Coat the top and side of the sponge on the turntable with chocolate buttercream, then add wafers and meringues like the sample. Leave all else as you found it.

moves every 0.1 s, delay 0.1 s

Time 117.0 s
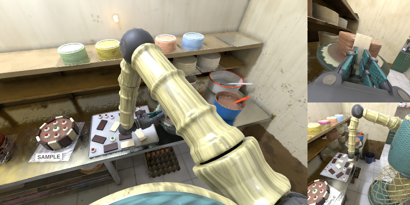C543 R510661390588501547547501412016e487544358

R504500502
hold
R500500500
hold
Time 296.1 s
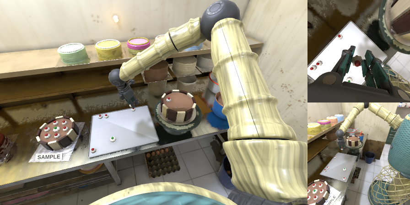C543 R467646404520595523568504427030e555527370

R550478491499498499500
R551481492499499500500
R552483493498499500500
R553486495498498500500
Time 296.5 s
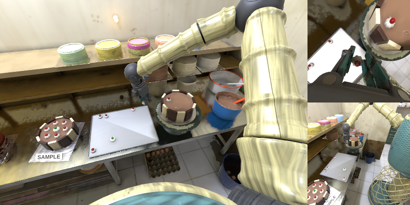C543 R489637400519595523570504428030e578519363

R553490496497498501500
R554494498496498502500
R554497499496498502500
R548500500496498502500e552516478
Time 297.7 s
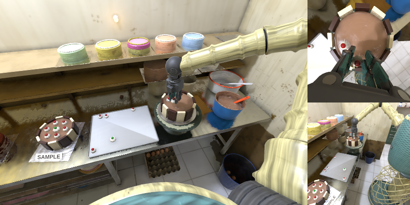C543 R531632400512598516574502432030e624526346

hold
hold
hold
R499508499
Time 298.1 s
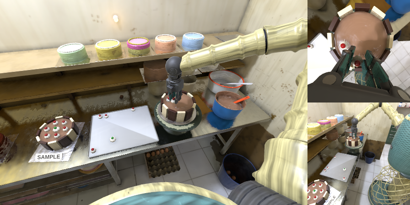C543 R531632400512598516574502432030e624526346

R499517499501500500500
R499521500502500500500
R499520499
R499515498
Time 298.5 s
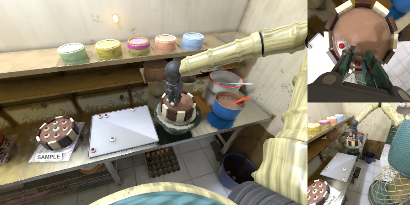C543 R531638400512598517574502432030e622528348

R499509499501500501500
R499505500
R500501500501500500510
R500499500500500500508
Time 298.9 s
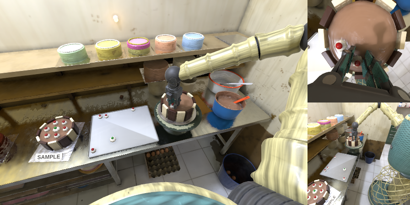C543 R530643399511598518574504432030e621530349

R500499499500500500500
hold
R499499499
R499493500
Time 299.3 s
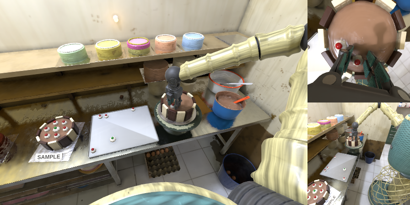C543 R531643399512598518574504433040e621530349

R499484500
R495474501501499499500
R488469504502498498500
R475476508503497497500
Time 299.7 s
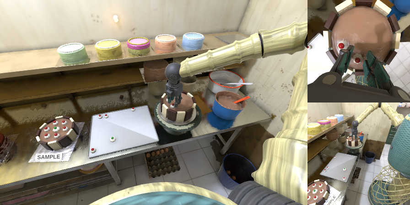C543 R530637399512597519574504433038e622527347

R462487513505495496500
R453496517506494495500
R451500519507493495503e446491523
R451504519507493496500
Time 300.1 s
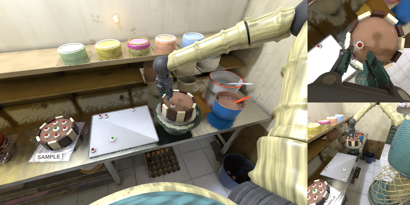C543 R515630405516595526579504438038e606519353

R452507519507492497500
R453512520506492497500
R454516520505492497500
R456521520505491498500
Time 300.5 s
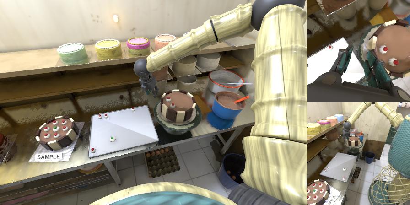C543 R492634414518591538586504449041e576519364

R458525521504491499500
R463530521503491499500
R465534520503490499500
R469538519502491500500
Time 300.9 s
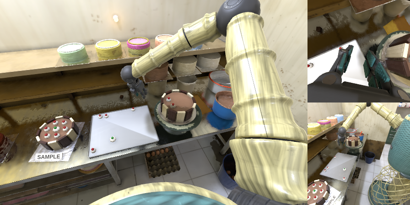C543 R476644422516589543591504459041e561525369

R472540519501491500500
R477543518500491500500
R480545517499491500500
R483547516498492501500e484541511
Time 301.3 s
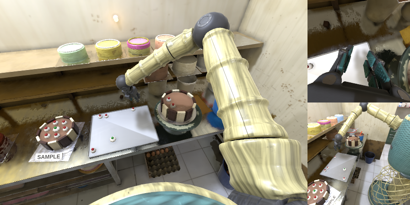C543 R463661430511588546596502472041e547538374

R486547516497492501500
R490541513497493500500
R494532509498495500500
R497520505499497501500
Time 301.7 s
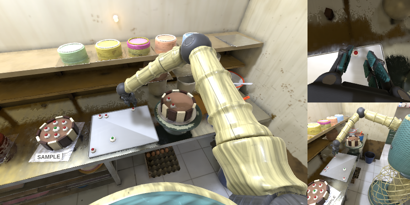C543 R456681436507590543598501482041e540555378

R499511503500498501500
hold
hold
hold
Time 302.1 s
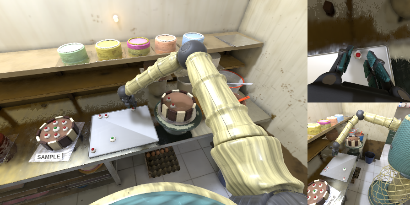C543 R455687438505591542599501485041e539560378

R501507503
R501515507
R501520509
R501519509
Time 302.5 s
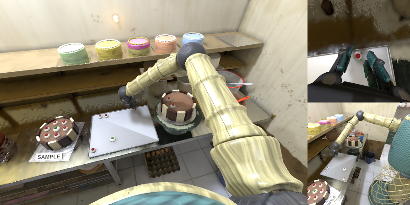C543 R455690440505591542599501485041e538562379

R502514507
R501508504
R500503502
hold
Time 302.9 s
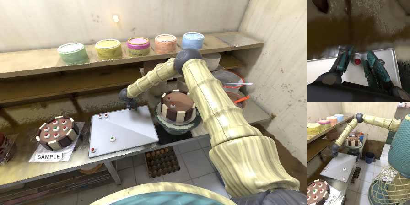C543 R456696443505591542599501485041e536568379

hold
R500500499500500500487
hold
hold
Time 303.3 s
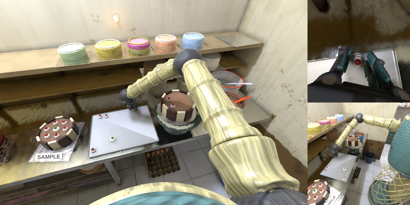C543 R456697443505591542599502485040e536568379

R500499500500500500495
R500498499
R499492497
R499484493
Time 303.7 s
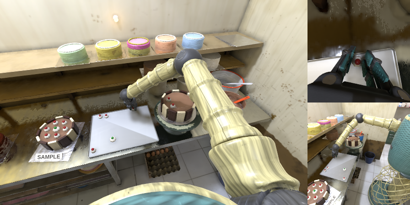C543 R456696443505591542599501485030e537567379

R500470487501500500500
R503458483501499500500
R509452482503497500500
R516451483504496501500e530458493
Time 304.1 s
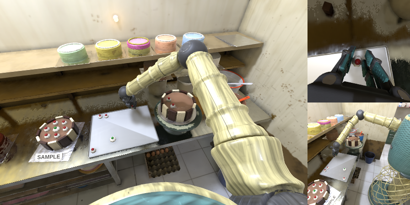C543 R457682437504590544599502487030e543552377

R521452485504496501500e536460491
R524453487504495501500e538462489
R527453487504495501500e542464487
R530455487504495501500e544467485
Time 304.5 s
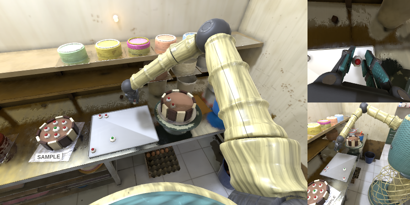C543 R465663431499586550600505494030e555539374

R533458488503494500500e547470483
R536460489502494500500
R540463491501493500500
R544467492500493500500
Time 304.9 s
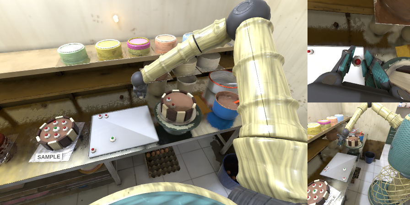C543 R479645426493584555600506503030e576526367

R547472494499493500500
R550478495498492499500e557492472
R552485497497492498500e555498472
R553489500496492497500e552501472
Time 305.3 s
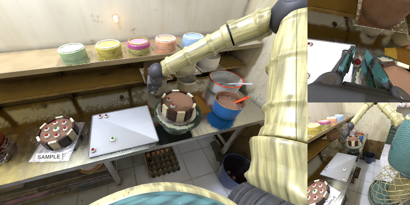C543 R499632423487584553599506514030e600519356

R553495501495493496500e545504474
R551500502495494496500
R545503503495494496500
R537504504495495496500
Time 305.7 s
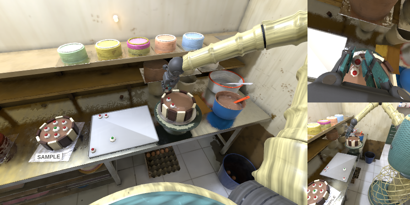C543 R522629423485587546597503525030e621521344

R524504503
R512502502499499499500
R504501500499499499500
hold
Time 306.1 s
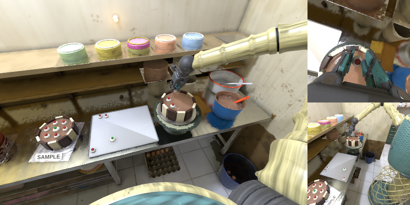C543 R533631425486590542595501530030e629523340

hold
R499508500
R499517500
R500521500499501499500
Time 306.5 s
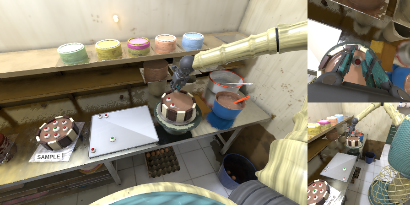C543 R534632425486590541595501530030e628523341

R500521500
R499516500
R499510499
R499505499
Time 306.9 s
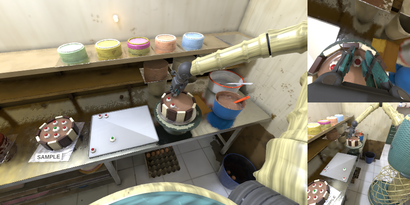C543 R534641425487591540596500530030e625526344

R499501499500500500510
R499499500500500500508
hold
hold
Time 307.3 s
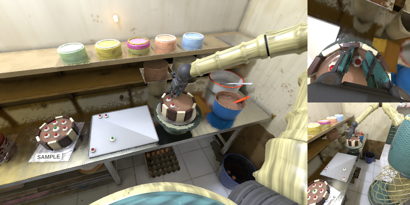C543 R534642425487591540596500530040e625526345

R500498499
R500492499e504500497
R498484499e504497495
R495475499499499499500e500490494
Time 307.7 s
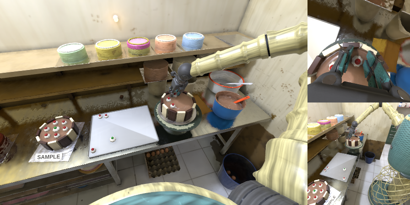C543 R534641425487591540596500530038e626526344

R488471497498498498500e492484497
R474478494496497495500e476480507
R461489491494496492500e458480518
R453499490494495491500
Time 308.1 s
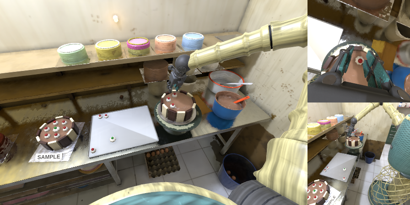C543 R528631424489592537595498532038e621520344

R448503491494494491503
R448506491494494492500
R449508492495494493500
R448510493496494495500
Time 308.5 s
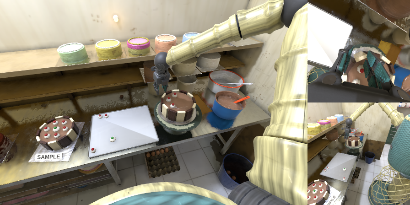C543 R507631419499596528591489540041e597514354

R449512495497495496500
R449515496497495496500
R450516497497495497500
R450517498498495498500
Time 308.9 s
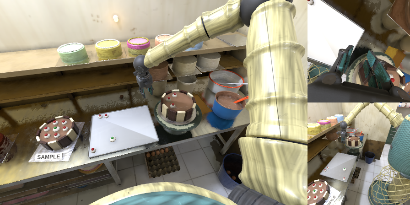C543 R484637417505597523586484549041e573516363

R451519499498495499500e452515513
R452521500498494499500
R452521500499494500500
R452522501499495501500
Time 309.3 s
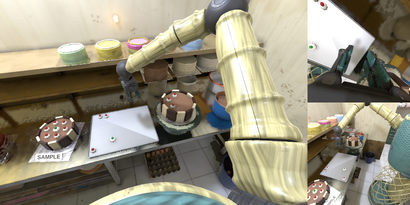C543 R462646416507598519581484556041e552524368

R453523502499495501500
R454524502499495502500
R453525503499495503503e463528504
R454526504499495503500
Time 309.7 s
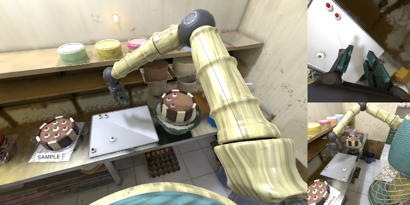C543 R441656416505598517577486562041e534536372

R454526504499495503500
R455527505500495503500
R456528506500495504500
R456528506500495505500
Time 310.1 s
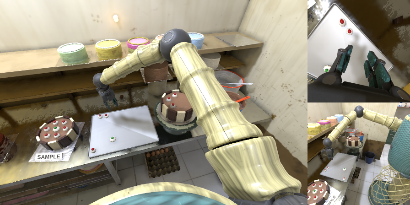C543 R421667418500599515573490568044e518550373

R457528506500496505500
R458528506499496505500e468538493
R460528506499496505500
R467523506500497504500
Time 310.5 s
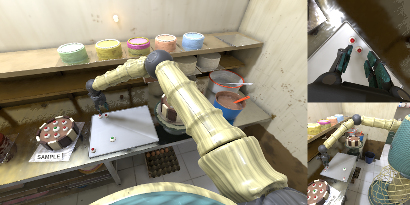C543 R402680420493599512568496573044e504568371

R478516505501498503500
R490507504
R498501502501499501500
hold
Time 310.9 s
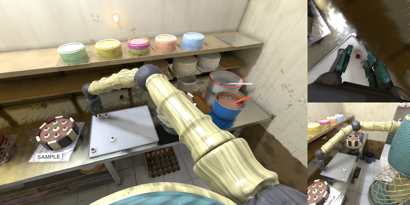C543 R392688421490599511566499575044e495580367

hold
R500500500
hold
R500501500
R499507501
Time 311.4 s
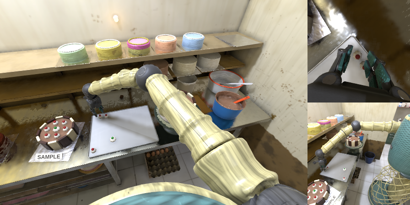C543 R392688421489599511565499576044e496580367

R498515502
R498519502
R498519501
R498514500500500501500
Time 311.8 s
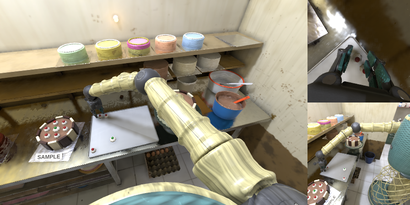C543 R391693422489599511566499576044e494585366

R499508501
R500504501
hold
hold
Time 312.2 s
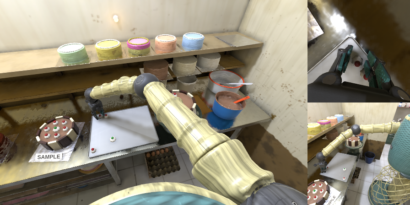C543 R390698423488599511565500576044e493589366

R500500500500500500484
hold
hold
hold
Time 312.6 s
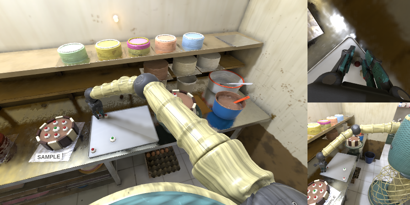C543 R390698423488599511566499576031e493589366

R501496499
R501489498500500500496
R505477497500501500500
R512465495
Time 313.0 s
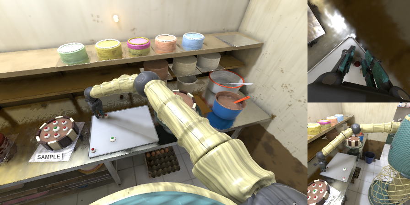C543 R391694422488599511566499575030e494587366

R523460493499503499500e526456511
R534462490497505498500e532456512
R541467489496506498500e538458511
R544469489496507498500
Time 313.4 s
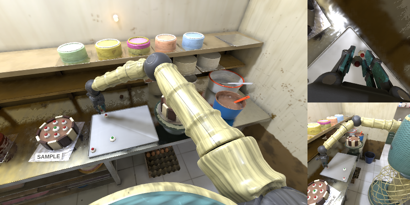C543 R404677418490599510571500571030e509564372

R545473488497507498500
R545472489497507498500
R546472489496507498500
R547473489496508498500
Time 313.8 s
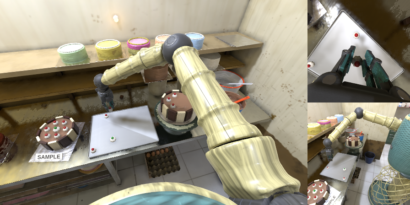C543 R422666414492599508577501564030e523552374

R547475489497508498500e540470498
R547475489498508498500e540469495
R547475489498508498500e542472494
R549476490497508499500e544475493
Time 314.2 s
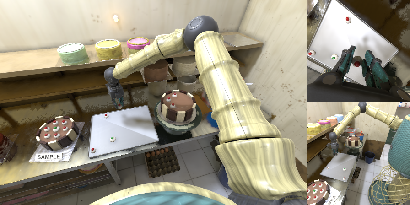C543 R442655409495600506584501554030e541539374

R549478490497508499500
R549479491498509499500
R549480491499509499500
R550480491499509499500
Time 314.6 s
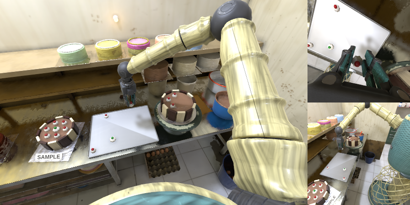C543 R463645406496600504590502543030e561528370

R551482491499510499500
R551484492499510499500e545483482
R552485492500510499500
R552486492501510499500
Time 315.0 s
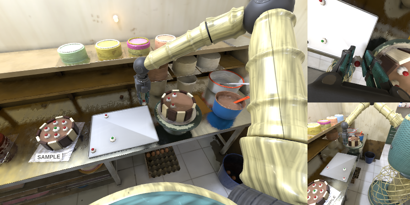C543 R485638402496600505595502530030e581521363

R553488492501510499500
R553490493501511500500
R553492495502511499500
R554494495502511499500
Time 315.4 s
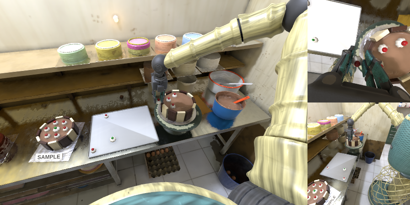C543 R508633399497600508599502514030e603517353

R554496495502511499500e542498471
R554498496503512498500e540501471
R549500496504511498500e537505474
R543503497504510498500
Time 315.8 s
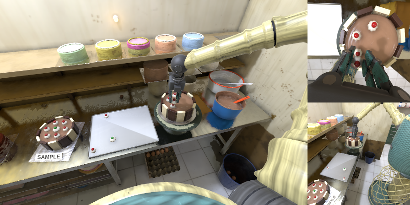C543 R532631398499599512600501498030e623517341

R532503499502507498500
R518502499501504498500
R507500500501502499500
hold
